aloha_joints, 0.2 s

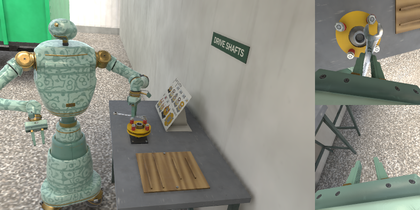R joints 36 54 -65 127 31 -82 -86, 456 -219 76, 71 4 -70, 5 -100 0, 33. L joints 47 56 -35 111 112 -127 -47, 457 327 174, 14 -5 -99, 75 -64 14, 18. Torso joints 379. Base. Camera 1786 -248 890, -80 44 -40, 44 89 10
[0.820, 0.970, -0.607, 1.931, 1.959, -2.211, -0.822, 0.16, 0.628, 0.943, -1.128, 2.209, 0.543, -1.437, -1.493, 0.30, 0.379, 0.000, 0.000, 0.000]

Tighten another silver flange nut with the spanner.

[0.938, 0.850, -0.769, 1.901, 1.829, -2.201, -0.313, 0.00, 0.628, 0.944, -1.128, 2.210, 0.543, -1.436, -1.494, 0.30, 0.379, 0.000, 0.000, 0.000]
